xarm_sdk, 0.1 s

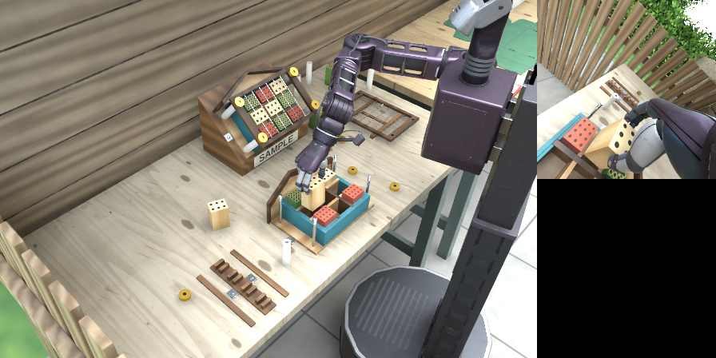R 332 256 157, 0 0 -100, 26 97 0, 44, tips 12 9 104, 20 65 105, 5 65 105, -8 36 47, -18 36 43. Base. Camera -62 1165 1076, 37 -64 -67, -87 -50 0
arm.set_servo_cartesian([332.1, 256.1, 156.5, -179.7, 0.0, 165.0])
arm.set_gripper_position(462)
arm.move_thumb(12.5, 8.7, 104.5)
arm.move_index(20.1, 65.2, 105.1)
arm.move_middle(5.3, 64.9, 104.8)
arm.move_ring(-8.5, 35.8, 47.1)
arm.move_little(-18.4, 35.5, 42.5)
base.move(0.0, 0.0, 0.0)

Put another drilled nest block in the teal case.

arm.set_servo_cartesian([332.0, 256.3, 152.3, -180.1, 1.7, 165.5])
arm.set_gripper_position(306)
arm.move_thumb(12.8, 28.8, 101.5)
arm.move_index(18.8, 56.0, 103.4)
arm.move_middle(5.0, 54.0, 101.3)
arm.move_ring(-8.6, 35.3, 47.1)
arm.move_little(-18.1, 35.5, 42.4)
